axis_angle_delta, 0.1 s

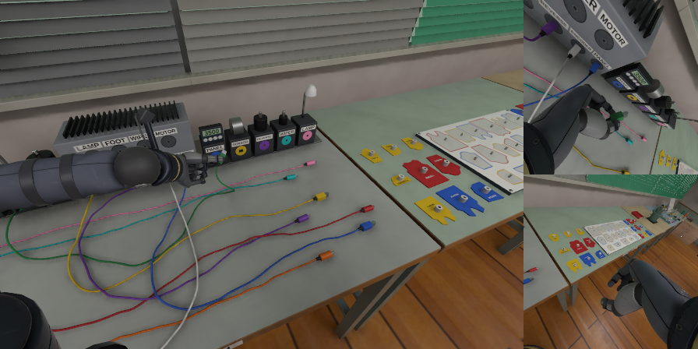R 430 -381 1090, 8 25 -97, 94 -34 -1, 13, tips 15 27 125, 15 67 126, 7 43 74, -10 40 66, -22 39 60. L 534 299 910, 74 -61 -29, -30 -68 67, 4, tips 17 -33 124, 16 -59 125, 7 -44 65, -10 -42 58, -22 -41 52. Base. Head 20 43. Camera 128 29 1296, 69 25 -68, 34 -94 0

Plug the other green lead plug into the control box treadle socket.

right rotation: -0.90 -0.38 -0.22 0.1; gripper: 1.3; thumb: 0.0 0.1 -0.1; index: 0.0 -0.1 0.0; middle: 0.0 0.0 0.0; ring: 0.0 0.0 0.0; little: 0.0 0.0 0.0
left position: -2.5 4.5 0.2; rotation: -0.80 0.09 0.60 8.4; gripper: 0.0; thumb: 0.0 -0.6 -0.1; index: 0.1 0.6 -0.2; middle: 0.0 0.0 0.0; ring: 0.0 0.0 0.0; little: 0.1 0.0 0.0
base: 0.0 0.0 0.0
